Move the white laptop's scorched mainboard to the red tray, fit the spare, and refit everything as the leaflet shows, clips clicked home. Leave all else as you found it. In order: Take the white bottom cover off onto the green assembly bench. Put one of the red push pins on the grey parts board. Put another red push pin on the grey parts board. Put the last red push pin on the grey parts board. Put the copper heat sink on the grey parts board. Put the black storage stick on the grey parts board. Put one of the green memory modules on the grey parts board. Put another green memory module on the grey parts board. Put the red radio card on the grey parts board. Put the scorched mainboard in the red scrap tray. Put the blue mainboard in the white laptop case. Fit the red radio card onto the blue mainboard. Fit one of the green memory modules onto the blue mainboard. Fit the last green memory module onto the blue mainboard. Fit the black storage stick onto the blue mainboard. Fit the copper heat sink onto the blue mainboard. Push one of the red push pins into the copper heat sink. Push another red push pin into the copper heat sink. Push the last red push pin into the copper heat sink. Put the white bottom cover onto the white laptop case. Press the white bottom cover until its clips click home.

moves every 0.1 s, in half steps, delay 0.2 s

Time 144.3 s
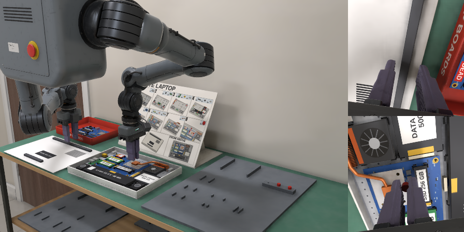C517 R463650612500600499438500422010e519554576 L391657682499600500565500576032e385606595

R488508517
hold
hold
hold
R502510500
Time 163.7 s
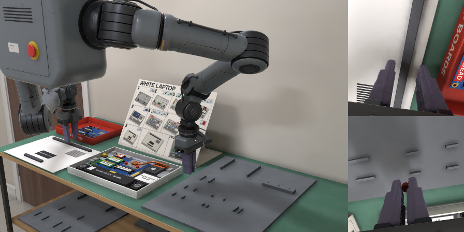C517 R511650579500600500437500422010e552543530 L391657682499600500565500576032e385606595

R409500550
R418500565e447518593
R427500573500498500500e441510593
R436498584
R445500589
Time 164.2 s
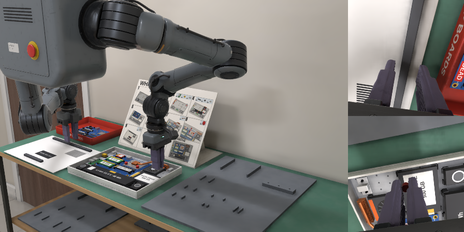C517 R485650591500600500437500422010e541550553 L391657682499600500565500576032e385606595

R451500592
R451500592
R456508586
R460514579
R470516557
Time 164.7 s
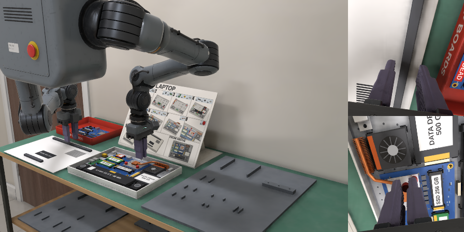C517 R470650615500600499438500422010e523553574 L391657682499600500565500576032e385606595

R480514536
R492508517
hold
hold
hold
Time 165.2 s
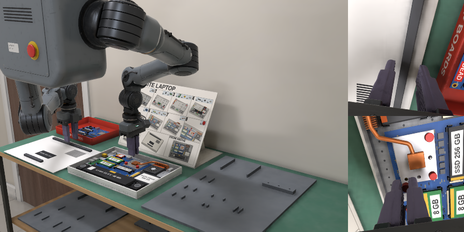C517 R463653629500600500438500422010e510554582 L391657682499600500565500576032e385606595

R500512500
R500522500e494504501
R500520498
R500514500
R500514500
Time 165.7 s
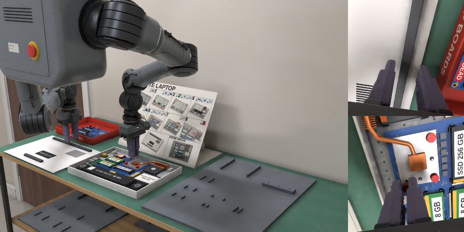C517 R463656629500600500438500422010e509555582 L391657682499600500565500576032e385606595

R500512500
R500510502
R500512502
R500516502
R500516500
